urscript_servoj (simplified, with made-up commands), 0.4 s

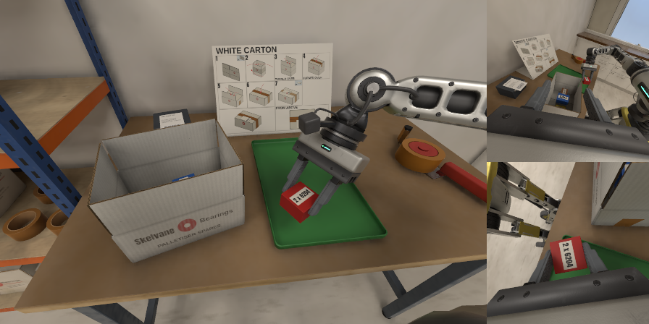R joints 93 77 -94 123 -63 75 -66, 319 -216 119, -15 48 -87, 95 30 0, 55. L joints 77 62 -41 90 139 -79 136, 447 212 392, 12 -94 -31, -99 -13 0, 63. Torso joints 329. Base. Head -20 41. Camera 119 -28 429, 71 -25 -66, -34 -94 0
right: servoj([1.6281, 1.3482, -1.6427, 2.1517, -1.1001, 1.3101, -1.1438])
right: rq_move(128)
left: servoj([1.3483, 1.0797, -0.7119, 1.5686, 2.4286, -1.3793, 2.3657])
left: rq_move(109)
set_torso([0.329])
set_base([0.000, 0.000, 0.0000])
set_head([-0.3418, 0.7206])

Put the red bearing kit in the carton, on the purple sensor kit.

right: servoj([1.7644, 1.2187, -1.5350, 2.2994, -1.0808, 1.3483, -0.6909])
right: rq_move(149)
set_base([0.000, 0.000, -0.0001])
set_head([-0.3396, 0.7206])
